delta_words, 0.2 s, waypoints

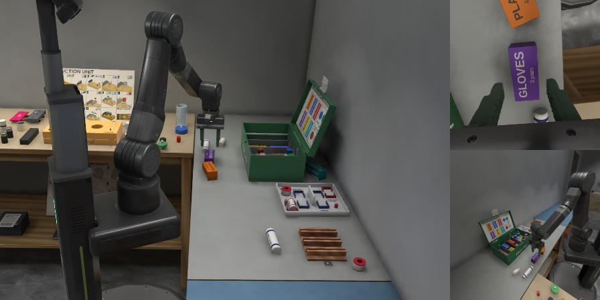R -29 754 1699, 1 100 0, -100 1 1, 52. Base. Camera 1642, 2 42 91, 100 -4 0

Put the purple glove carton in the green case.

R down 2 away 1 tipaway 0 B500500500
